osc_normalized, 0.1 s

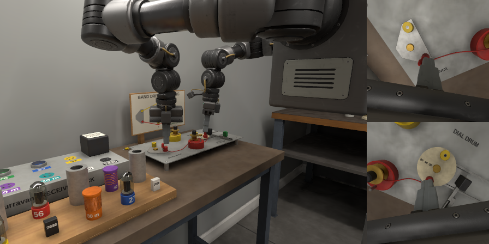R 508 -47 80, 10 8 -99, 65 -76 0, 0. L 501 170 78, 10 -6 -99, -64 -77 -1, 0. Base. Camera -110 659 309, 71 -67 -21, -68 -73 0

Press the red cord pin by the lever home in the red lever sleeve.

[-0.003, 0.002, 0.032, 0.000, 0.000, 0.000, 0.99, -0.003, 0.002, 0.028, 0.000, 0.000, 0.000, 1.00, 0.000, 0.000, 0.000]
